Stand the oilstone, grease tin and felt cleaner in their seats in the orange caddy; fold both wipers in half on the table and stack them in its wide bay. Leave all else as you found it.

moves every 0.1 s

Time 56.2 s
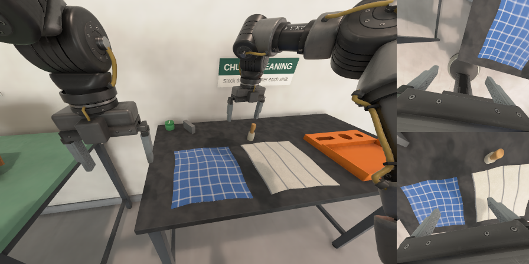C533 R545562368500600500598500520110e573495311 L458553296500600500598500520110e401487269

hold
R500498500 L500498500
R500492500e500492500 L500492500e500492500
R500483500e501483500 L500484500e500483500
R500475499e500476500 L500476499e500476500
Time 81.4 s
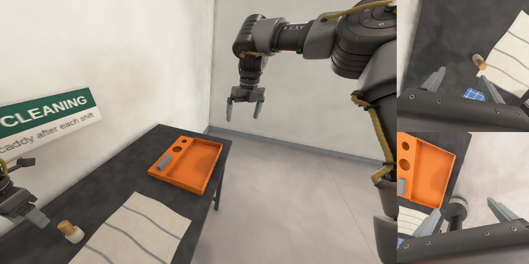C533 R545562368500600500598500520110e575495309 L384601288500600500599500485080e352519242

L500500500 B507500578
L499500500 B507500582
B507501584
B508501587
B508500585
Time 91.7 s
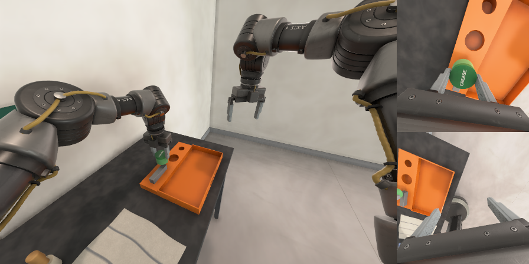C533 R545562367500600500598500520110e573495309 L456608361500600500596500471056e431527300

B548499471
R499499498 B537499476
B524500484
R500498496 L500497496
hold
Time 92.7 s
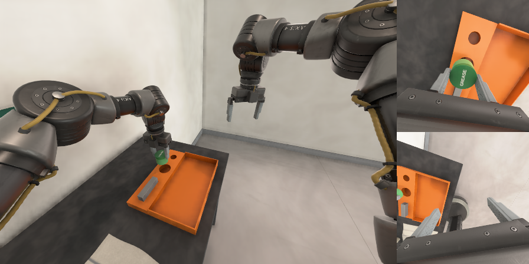C533 R545562367500600500598500520110e573495311 L455608361500600500596500471056e431527304

hold
hold
hold
hold
L503511500
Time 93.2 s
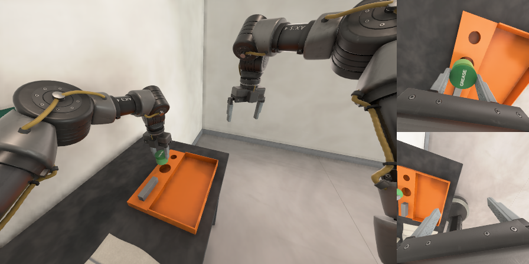C533 R545562368500600500598500520110e573495311 L456608361500600500596500471056e431527304

L506521499
L507524498
L505518499
L502510499
L501503499
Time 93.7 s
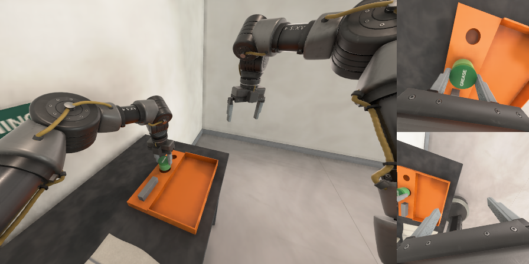C533 R545562368500600500598500520110e573495311 L458617361500600500596500471056e431533306

hold
hold
hold
L499501498
L499503496
L499504496
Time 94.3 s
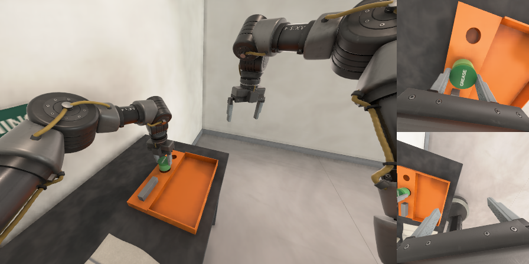C533 R545562368500600500598500520110e573496311 L458618360500600500596500471056e430533306

L500503498
L500503499
L500503500
L500504500
L500505500
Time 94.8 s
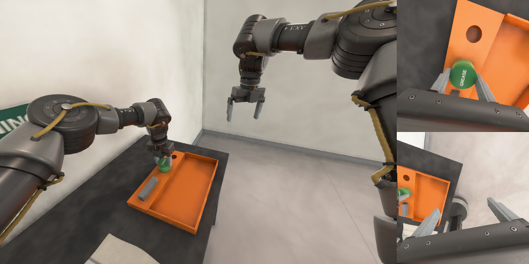C533 R545562368500600500598500520110e573496311 L458620360500600500596500471056e429534306

hold
hold
hold
hold
L500504499
L500509500
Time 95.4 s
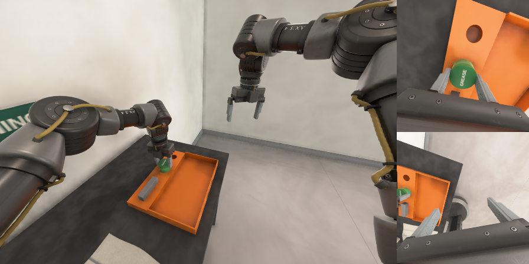C533 R545562368500600500598500520110e573496311 L458621360500600500596500471056e429535307

L500512500
L500510500500500500524
L500507499
hold
L500500500
